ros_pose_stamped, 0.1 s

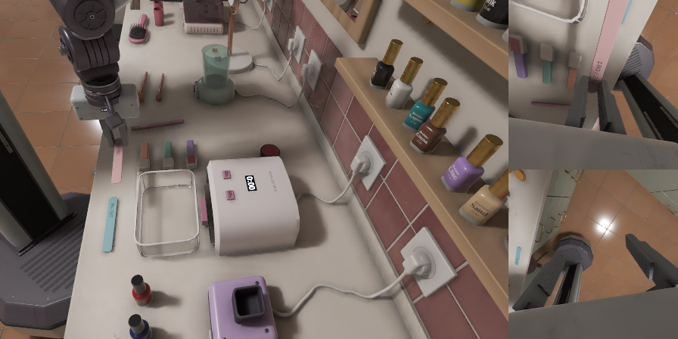R 520 -421 276, 0 0 -100, 0 -100 0, 104. L 344 135 76, 0 1 -100, -68 -73 0, 17. Camera 822 -144 570, -31 60 -73, 82 56 11
right_pose: {position: {x: 0.5201, y: -0.4211, z: 0.2759}, orientation: {x: -1.000, y: 0.000, z: 0.001, w: 0.001}}
right_gripper: {position: 0.1040}
left_pose: {position: {x: 0.3443, y: 0.1347, z: 0.0757}, orientation: {x: -0.930, y: 0.367, z: 0.003, w: 0.004}}
left_gripper: {position: 0.0169}

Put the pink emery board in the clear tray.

right_pose: {position: {x: 0.5210, y: -0.4202, z: 0.2768}, orientation: {x: -1.000, y: 0.000, z: 0.001, w: 0.000}}
left_pose: {position: {x: 0.3960, y: 0.1345, z: 0.0871}, orientation: {x: -0.938, y: 0.346, z: 0.004, w: 0.004}}
left_gripper: {position: 0.0118}
